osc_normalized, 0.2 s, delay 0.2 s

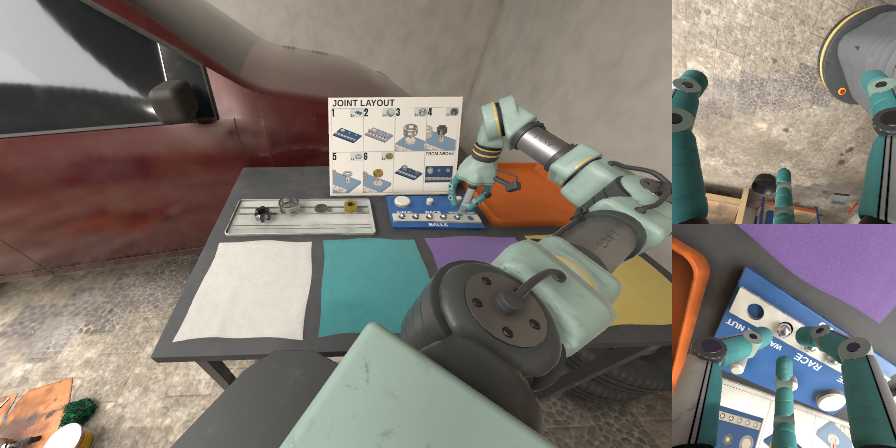R 132 -715 62, 0 0 -100, 77 64 0, 27, tips 0 -21 147, 19 11 147, -19 11 147. L 336 391 171, 0 0 -100, 0 -100 0, 142, tips 0 82 147, 71 -41 147, -71 -41 147. Base. Head -52 42. Camera 74 -67 489, 46 -58 -67, -79 -62 0

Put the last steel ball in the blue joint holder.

[-0.098, -0.031, 0.116, 0.001, -0.001, 0.183, 0.61, 0.000, 0.000, 0.000, 0.000, 0.000, 0.000, 0.000, 0.000, 0.000, 0.000, 0.000, 0.000, 0.000, 0.000, 0.000, -1.00, 0.000, 0.000, 0.000, 0.000, 0.000, 0.000, 0.000, 0.000, 0.000, 0.000, 0.000, 0.000, 0.000, 0.000]
